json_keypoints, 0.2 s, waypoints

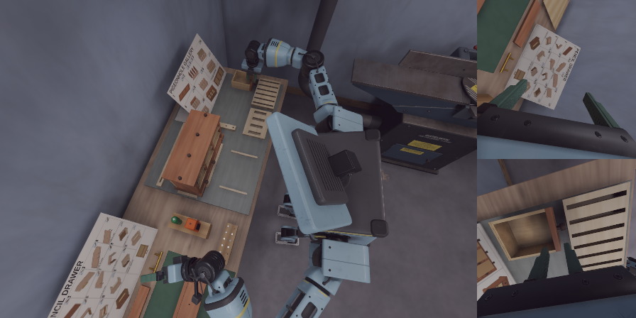R 425 -674 107, 2 1 -100, -99 14 -2, 30. L 598 382 342, 84 28 -46, 44 15 89, 110. Base. Camera 323 271 1182, 9 -37 -92, -99 -15 -3
{"right": {"points": [422.7, -674.9, 226.7, 449.3, -677.6, 107.1, 400.2, -670.5, 106.3]}, "left": {"points": [496.7, 348.4, 397.2, 625.9, 392.1, 399.5, 569.4, 372.5, 284.3]}, "base": [0.0, 0.0, 0.000]}

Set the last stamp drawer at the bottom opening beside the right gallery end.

{"right": {"points": [424.2, -677.2, 227.0, 450.5, -680.2, 107.3, 400.9, -673.0, 106.8]}, "left": {"points": [496.6, 348.5, 397.4, 625.8, 392.1, 399.8, 569.3, 372.5, 284.5]}}
